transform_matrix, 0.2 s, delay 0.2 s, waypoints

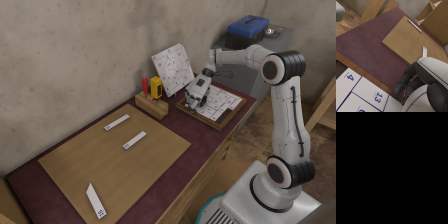R 564 -100 26, 2 0 -100, -11 99 0, 25, tips 24 34 155, 24 99 157, 9 62 104, -14 58 91, -31 56 82. Base. Camera 80 575 744, 54 -50 -67, -68 -74 1
matrix: -0.993 -0.112 0.023 0.564 -0.112 0.994 0.005 -0.100 -0.024 0.002 -1.000 0.026; gripper: 0.025; thumb: 0.024 0.034 0.155; index: 0.024 0.099 0.157; middle: 0.009 0.062 0.104; ring: -0.014 0.058 0.091; little: -0.031 0.056 0.082
base: 0.000 0.000 0.000

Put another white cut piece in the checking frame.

matrix: -0.993 -0.112 0.023 0.563 -0.112 0.994 0.005 -0.093 -0.024 0.003 -1.000 0.036; gripper: 0.026; middle: 0.009 0.062 0.105; ring: -0.014 0.058 0.093; little: -0.030 0.056 0.084
